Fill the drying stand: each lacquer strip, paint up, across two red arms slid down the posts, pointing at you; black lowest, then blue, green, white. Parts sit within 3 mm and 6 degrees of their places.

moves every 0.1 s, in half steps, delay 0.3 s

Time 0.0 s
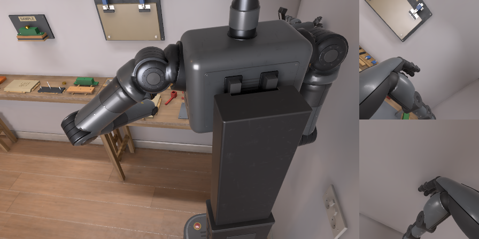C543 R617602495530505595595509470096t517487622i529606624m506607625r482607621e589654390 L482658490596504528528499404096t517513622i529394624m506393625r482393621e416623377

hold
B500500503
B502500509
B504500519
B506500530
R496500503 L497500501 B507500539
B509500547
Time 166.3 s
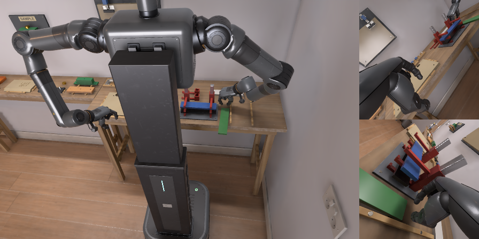C543 R552733529502596527408492538008t517529624i525563625m506544575r487540567e584632443 L395708472511595528449530419032t517487623i526421625m506456575r487460567e343597474

R530484474486498502500t500482500i502517500
R534480470483498503500t499485500i501514500e515472496
R537476462481498502500t500490500e518466495
R537474453479498503500
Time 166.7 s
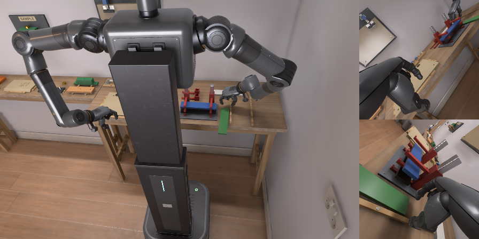C543 R556730526501598521408492539030t517515624i526579625m506544575r487540567e586629443 L395708472511595528449530419032t517487623i526421625m506456575r487460567e343597474

R522474448476498504500
R503478446476498504500
R484484449476496504500
R473490454476496504500
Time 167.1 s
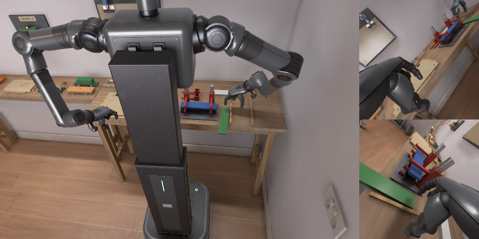C543 R563725517498600508408496538052t517499624i528592625m506544575r487540567e590621442 L395708472511595528449530419032t517487623i526421625m506456575r487460567e343597474

R462500463476498504500
R454508472479498503500
R456512480483498503500
R463512485488498503500
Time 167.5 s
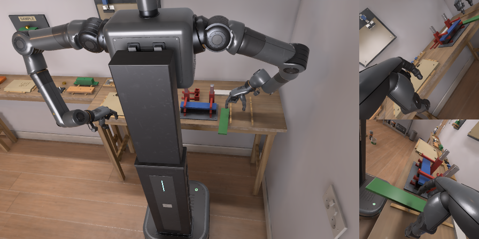C543 R561722505495599490407499537053t517499624i528593625m506544575r487540567e593614443 L395708472511595528449530419032t517487623i526421625m506456575r487460567e343597475

R467512489490500502500
R473510492490500502500
R481508493493498501500
R485506495496498500500
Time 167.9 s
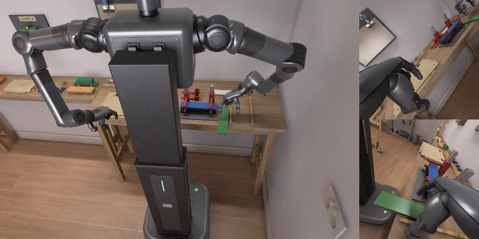C543 R552724500493597477406502535053t517499624i528593625m506544575r487540567e593616446 L395708472511595528449530419032t517487623i526421625m506456575r487460567e343597474

hold
hold
hold
R495522491497502501500t500504500i500497500
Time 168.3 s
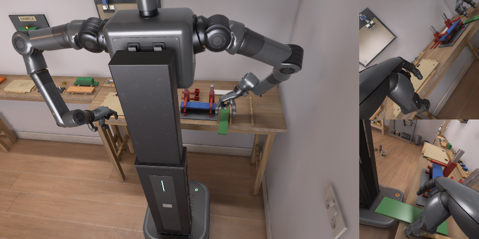C543 R547726498493596471406503534053t517499624i528593625m506544575r487540567e592619448 L395708472511595528449530419032t517487623i526421625m506456575r487460567e343597474

R492542485
R490550484i500497500
R493548486t500503500i500497500
R495538487t500503500i500497500
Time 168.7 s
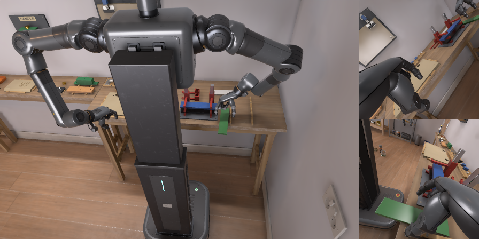C543 R546728497492595470406503535052t517500624i528592625m506544575r487540567e591620449 L395707472511595528449530419032t517487623i526421625m506456575r487460567e343597474

R498526490t500503500i500497500
R500512496t500503500i500497500
R498504499t500503500i500497500
Ri500497500
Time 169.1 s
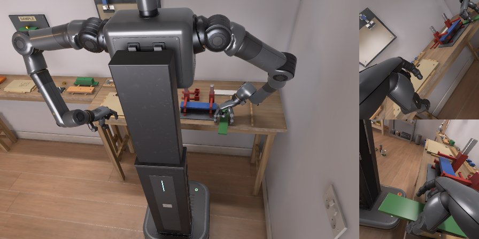C543 R545738494492595470406503535045t517504624i527588625m506544575r487540567e587627448 L395707472511595528449530419032t517487623i526421625m506456575r487460567e343597474

Ri500496500
hold
Ri500496500
Ri500496500
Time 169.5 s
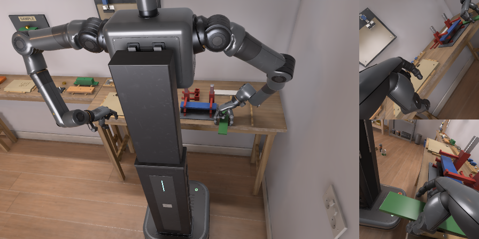C543 R544739494492595470406503535043t517505624i527585625m506544575r487540567e587628448 L395708472511595528449530419032t517487623i526421625m506456575r487460567e343597474

Rt500498500i500496500
Ri500496500
Ri500496500
Ri500495500
hold
hold
Ri500495500
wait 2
R504502500i500495500
R504500500
Rt499499500i499495500
Ri499494500
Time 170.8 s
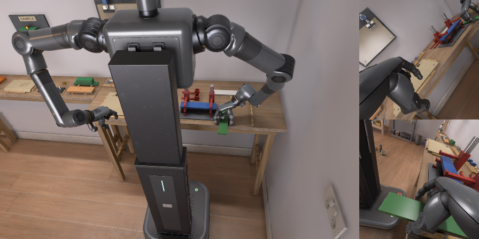C543 R544739494492595470406503535041t517504624i527580625m506544575r487540567e587628448 L395708472511595528449530419032t517487623i526421625m506456575r487460567e343597474

Ri500494500
Rt500499500i499494500
Ri499493500
Rt500499500i499493500
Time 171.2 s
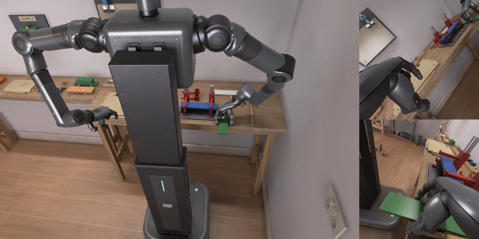C543 R544739494492595470406503535040t517503624i526576625m506544575r487540567e587628448 L395708472511595528449530419032t517487623i526421625m506456575r487460567e343597474

Ri499492499
Rt500499500i499491499
Ri499492499
Ri500498500
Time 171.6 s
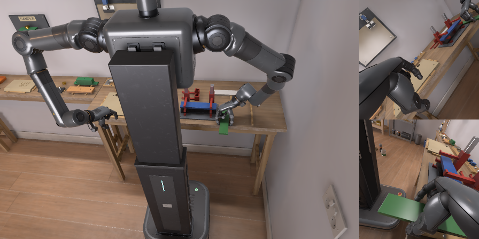C543 R544739494492595470406503535038t517502624i525569626m506544575r487540567e587628448 L395708472511595528449530419032t517487623i526421625m506456575r487460567e343597474

Rt500508500i499492497m500500499r500500499
Rt501518500i499484494m500500497r500500497
Rt501525499i498478490
Ri498479491m500500497r500500497
Rt502525498i498477490m500500497r500500497
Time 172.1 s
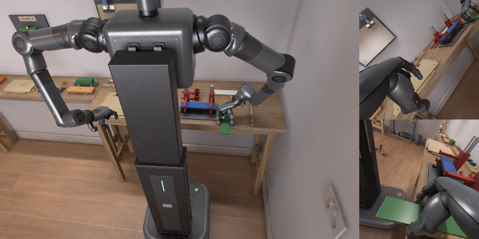C543 R544739494492595470406503535035t516502624i525563625m506544575r487540567e587628448 L395708472511595528449530419032t517487623i526421625m506456575r487460567e343597474

Ri498478491m500500497r500500497
R500492500m500500497r500500497
R500476500t504524499m500500497r500500497
R497456496500496500500
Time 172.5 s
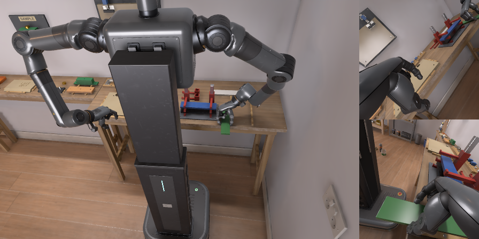C543 R544739494492595470407503535032t515504624i525562624m506544570r487540562e587628448 L395708472511595528449530419032t517487623i526421625m506456575r487460567e343597474

R492434489500486500500m500500497r500501498
R484414482500474500500
R475400473502460501500
R470396466502448501500m500501498r500501498
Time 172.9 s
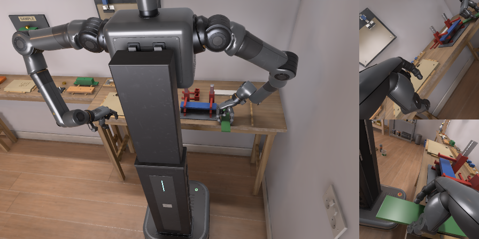C543 R544734494493595470406503534032t515504624i525562625m506544567r487540559e589624448 L395707472510595528449530419032t517487623i526421625m506456575r487460567e343597474

R466398464502442501500
R460408472502440501500
R453428483501440503500
R446454501501440503500
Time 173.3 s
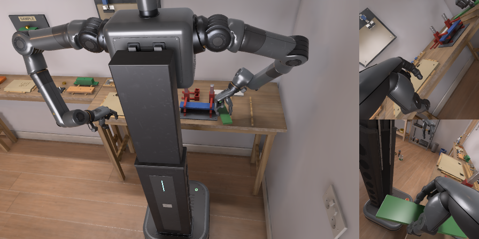C543 R539711487503596471400504501032t515504624i525562625m506545564r487541557e596606450 L395708472511595528449530419032t517487623i526421625m506456575r487460567e343597474

R435484525501440503500
R433512548501440503500
R440530567502440501500
R452538579504442502500t505524499r500501500
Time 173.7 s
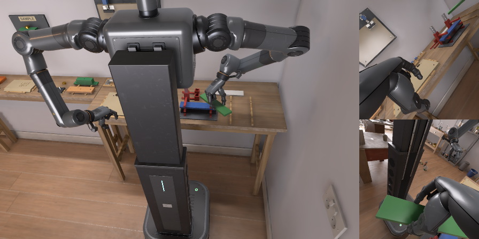C543 R530698484513596476407503463033t515504624i525562625m506545564r487542556e596606456 L395708472511595528449530419032t517487623i526421625m506456575r487460567e343597475

R468538582503446504500
R484534576501452503500
R498526565502460501500
R502520552502468501500
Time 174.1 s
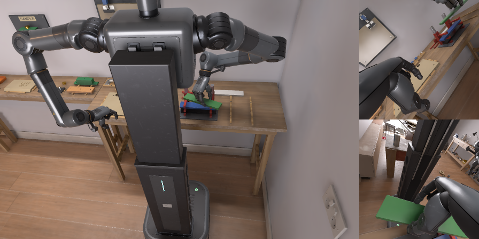C543 R518703498520597485433503426033t515504624i525562625m506545564r487542556e584623477 L395707472510595528449530419032t517487623i526421625m506456575r487460567e343597474

R503514537502478501500
R502508523502488501500
R502502510502494501500
hold
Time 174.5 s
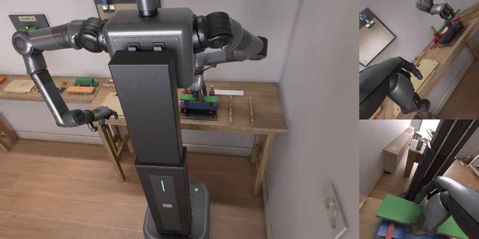C543 R516709513522597492459502409033t517504624i525562625m506545564r486543556e572628491 L395708472510595528449530419032t517487623i526421625m506456575r487460567e343597474

hold
R500500500
R500506500
R498516499500500504500
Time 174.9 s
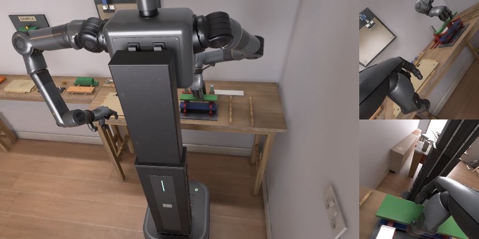C543 R516710516522597494465503407033t517504624i525562625m506545564r486543556e570628493 L395708472511595528449530419032t517487623i526421625m506456575r487460567e343597474

R499522497
R498522499
R498520499501500503500
R500516500
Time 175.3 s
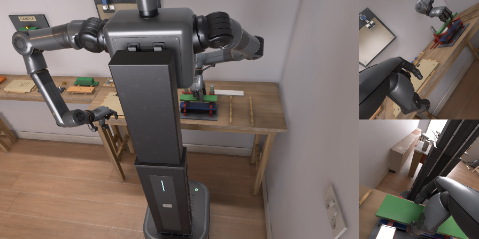C543 R516712516521598494464502407033t517504624i525562625m506545564r486543556e570629493 L395708472511595528449530419032t517487623i526421625m506456575r487460567e343597474

R500508500
R500504500
hold
hold
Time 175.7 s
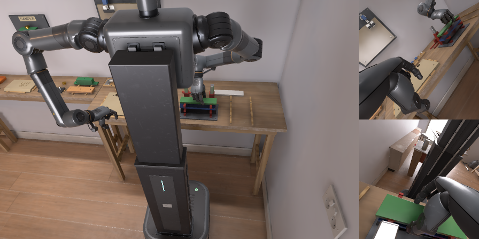C543 R516716516519598494464502407033t517504624i525562625m506545564r486543556e568630493 L395708472511595528449530419032t517487623i526421625m506456575r487460567e343597475

Rt501514500i499487496
R500504500t500501500i500499500
Rt500499500i500501500
R501504498t500498500i500501500
Rt500498500i500502499
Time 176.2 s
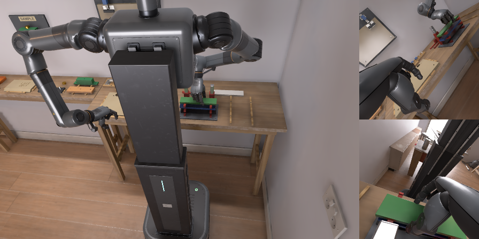C543 R516717516520598495464503407033t517504624i525562625m506545564r486543556e568630493 L395708472511595528449530419032t517487623i526421625m506456575r487460567e343597475

Rt500498500i500502500
Rt500494500i501511500m500499504r500499503
R500498500t500496500i501516500m500499507r500498506
R496484503t500499500i501516500m500498507r500497507
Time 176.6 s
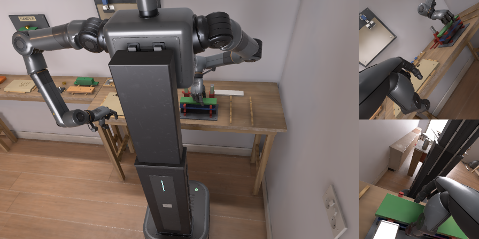C543 R516717516519598495464502407037t517501624i525565625m506545564r486543556e568631493 L395708472511595528449530419032t517487623i526421625m506456575r487460567e343597474

R495464506500498500500t500503500i501510500m500500506r500499506
R493444510501488498500t500504500m500500504r500500504
R492428518503478495500t500505500i500502500m500501503r500500503
R491410529505466494500t500505500m500500502
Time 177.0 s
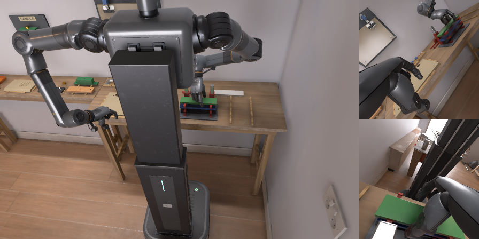C543 R515715516519598495464502407048t517497624i527581625m506543571r487540563e569630493 L395707472511595528449530419032t517487623i526421625m506456575r487460567e343597474

R491402538508454493500t500505500r500500501
R491414547508446493500t500505500
R492438556505444494500t500505500e469444558
R492470565503442493500e451436568
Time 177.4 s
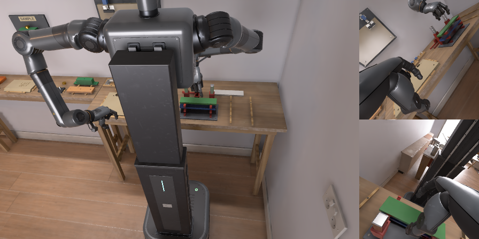C543 R514698521523597502484506401044t517503624i527584625m506544574r487540566e569624498 L395707472511595528449530419032t517487623i526421625m506456575r487460567e343597474

R492504574502442492500e440454558
R491536580499442493500
R489558581497444492500
R490576575500444491500
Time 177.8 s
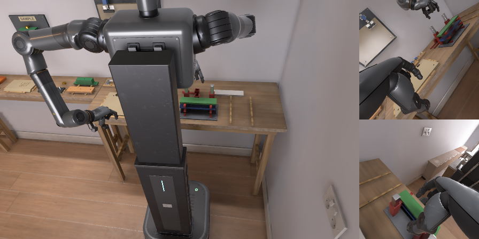C543 R512687534524596517527510404039t517508624i527584625m506544575r487540567e563611511 L395707472510595528449530419032t517487623i526421625m506456575r487460567e343597474

R493586563502444492500
R494590546503446495500
R496588531504450497500
R500580515505458498500
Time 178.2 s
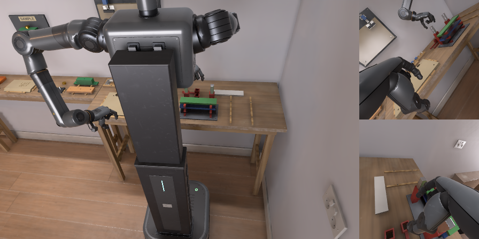C543 R510700552521595524565505424039t517508624i527584625m506544575r487540567e546611519 L395708472510595528449530419032t517487623i526421625m506456575r487460567e343597474

R500568504504466500500
R500550500504476502500
R499534497502484501500
R499518497
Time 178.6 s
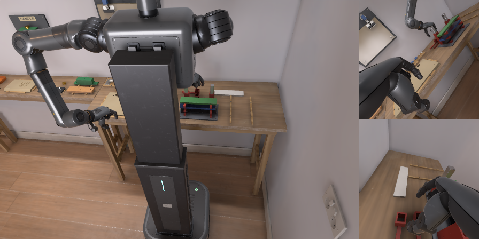C543 R509718558514593533587504451039t517508624i527584625m506544575r487540567e535618518 L395708472511595528449530419032t517487623i526421625m506456575r487460567e343597474

hold
hold
R503518512502500501500i500497500
R504536524t500503500i500495500
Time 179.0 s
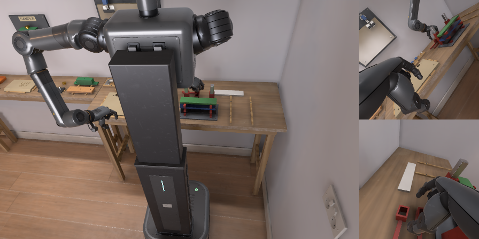C543 R509724558511593535591505460039t517508624i527584625m506544575r487540567e533621517 L395708472511595528449530419032t517487623i526421625m506456575r487460567e343597475

R503546526
R503544526t500503500i500495500
R502536519t500503500i500495500
R502522510i500495500
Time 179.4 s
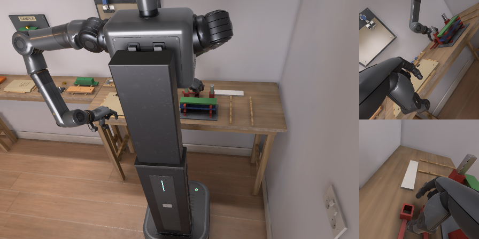C543 R510729562511593535591505460036t517510624i527581625m506544575r487540567e530624516 L395707472510595528449530419032t517487623i526421625m506456575r487460567e343597475

R501510503t500503500i500495500
R502504501t500504500i500495500
Rt500504500i500495500
Rt500504500i500495500
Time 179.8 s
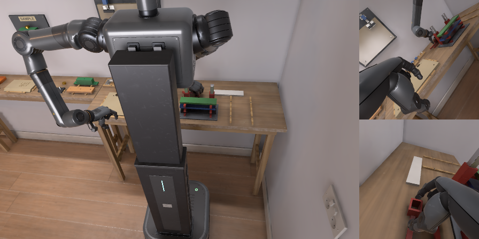C543 R510735565511593535591505460030t517513624i526575625m506544575r487540567e522629512 L395708472511595528449530419032t517487623i526421625m506456575r487460567e343597475

Rt500505500i500495500
Rt500505500i500495500
Rt500505500i500495500
Rt500505500i500495500
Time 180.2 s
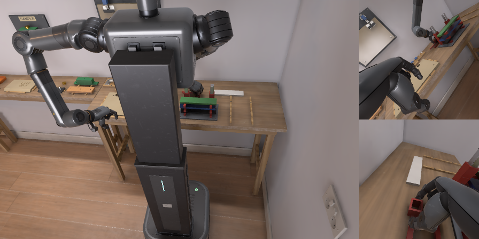C543 R510736565510593535591505460022t517517624i525569625m506544575r487540567e522630512 L395708472511595528449530419032t517487623i526421625m506456575r487460567e343597474

Rt500502500i500499500
Rt500508498i499492497m500500499r500500499
Rt501517496i499484494m500500497r500500497
Rt502524494i498477491
Rt503523494m500500497r500500497
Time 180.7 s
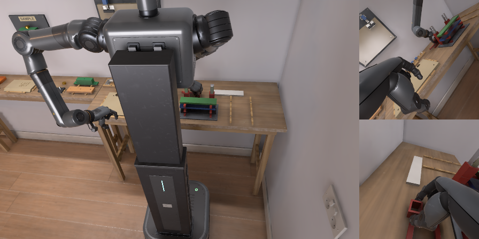C543 R510736565510593536591505460016t517521624i525565625m506544575r487540567e522629512 L395708472511595528449530419032t517487623i526421625m506456575r487460567e343597475

Rt504523494i498477491m500500497r500500497
R500498500m500500497r500500497
R500486500m500500497r500500497
R503470499501504498500
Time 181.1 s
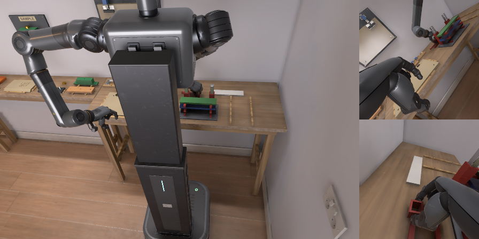C543 R510736565510593536591505460013t515524623i525563625m506544572r487540564e522629512 L395708472511595528449530419032t517487623i526421625m506456575r487460567e343597475

R504458497501518498500t505524493i498478491m500500497r500501497
R504452497500532500500
R504452495500546500500t506524493m500500497r500501498
R503456493500554500500
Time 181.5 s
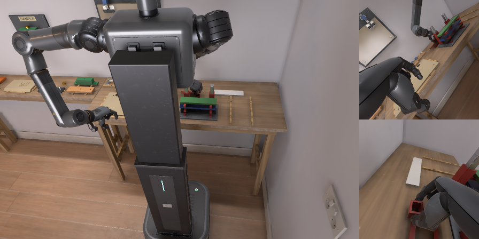C543 R510733565511593536591505459013t515523623i525562625m506544568r487540560e525627514 L395708472511595528449530419032t517487623i526421625m506456575r487460567e343597475

R505462494500556500500m500501498r500501499
R507466494500556500500
R507466494500558500500
R505468494500558500500
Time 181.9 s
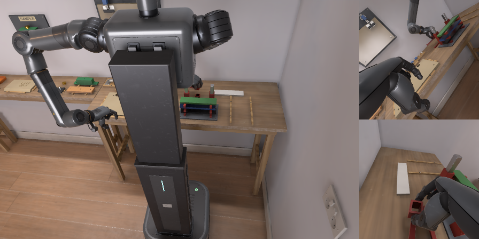C543 R511722563522593531573505432013t515524623i525563625m506544565r487541558e526624516 L395708472511595528449530419032t517487623i526421625m506456575r487460567e343597475

R507470494500558500500
R507472494500558500500
R507472494500558500500
R509472495500558500500
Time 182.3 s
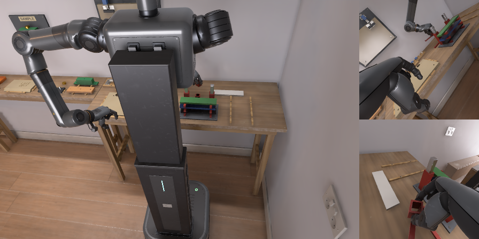C543 R513714561533593517533505406013t515524623i525563625m506545564r487542557e524623517 L395708472511595528449530419032t517487623i526421625m506456575r487460567e343597475

R510472493500556500500
R510474493500558500500
R511476492500558500500t507523493r500501499
R511476492500558500500
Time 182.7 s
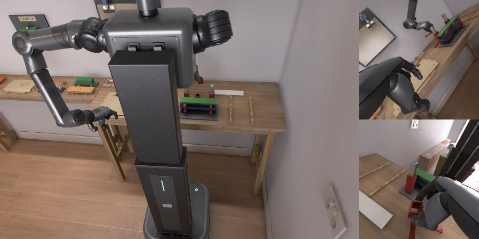C543 R515709560537593503495505400013t515524623i525563625m506545564r487542557e525622517 L395708472511595528449530419032t517487623i526421625m506456575r487460567e343597474

R511474492499556502500
R513474491499558502500
R514478489500558500500
R512478488500558500500
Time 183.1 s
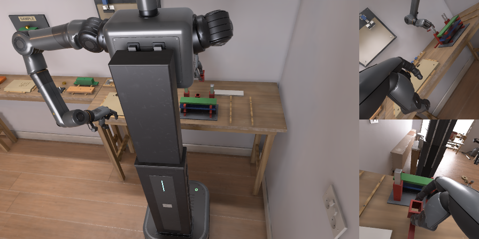C543 R517702558534593485448505415014t516523623i525563625m506545564r486543556e539622516 L395708472511595528449530419032t517487623i526421625m506456575r487460567e343597475

R512478488500558500500
R514478489500558500500e571516451
R515480487499558502500
R516482485499558502500
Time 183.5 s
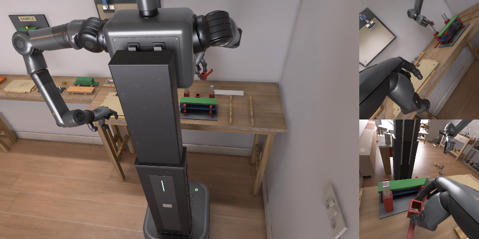C543 R519698555526593473420505440014t517523623i525563625m506545564r486543556e551623511 L395708472511595528449530419032t517487623i526421625m506456575r487460567e343597475

R517482483500558500500
R517484482500558500500
R516486479501558503500
R516486479501558503500
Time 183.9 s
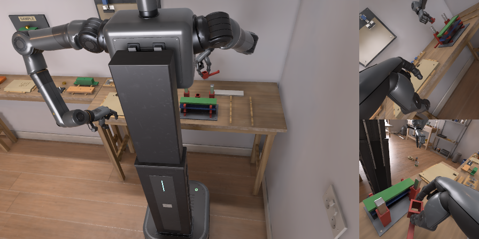C543 R521693553511593465402504480014t517523623i525563625m506545564r486543556e566626500 L395707472511595528449530419032t517487623i526421625m506456575r487460567e343597474

R519488478500558500500
R520490476500558500500
R521494474499558502500
R520496476499556502500
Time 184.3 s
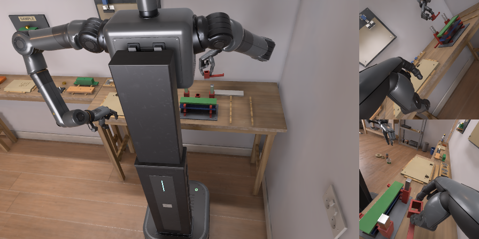C543 R525690548495593464403504524014t517523623i525563625m506545564r486543556e579626484 L395708472511595528449530419032t517487623i526421625m506456575r487460567e343597474

R520496476499558502500
R520496476500558500500
R519498474500558500500e522466429
R518498475502554501500e518464438
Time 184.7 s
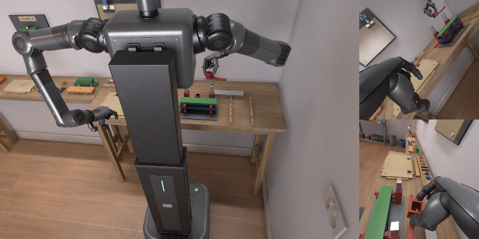C543 R529689544480593469422504563014t517523623i525563625m506545564r486543556e588622466 L395708472511595528449530419032t517487623i526421625m506456575r487460567e343597474

R513500482502538501500
R506500492500520500500
R504500497499514502500
R504502497499512502500
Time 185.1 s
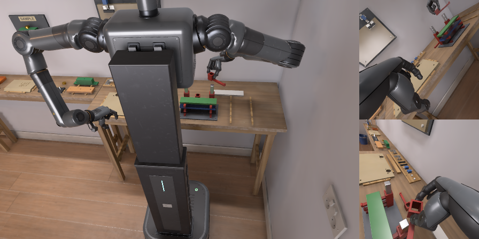C543 R533688539469593481456504590014t517523623i525563625m506545564r486543556e593615451 L395707472511595528449530419032t517487623i526421625m506456575r487460567e343597475

R503502493500512500500
R503500493500512500500
R499498493500510500500e506476505
R487500494499508502500e514442535
